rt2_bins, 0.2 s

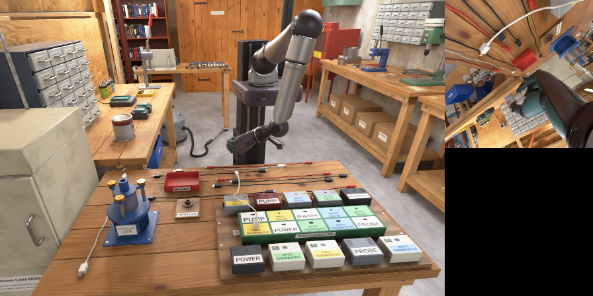R 230 -202 174, -93 -33 -17, 36 -71 -60, 15, tips 15 26 124, 15 68 125, 7 43 74, -10 40 66, -22 40 59. Base. Camera 1221 -490 670, -87 21 -45, 25 97 -1

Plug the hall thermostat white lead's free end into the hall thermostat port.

0 128 134 122 106 97 99 217 128 128 128 128 128 128 128 128 128 128 128 128 128 128 128 128 128 128
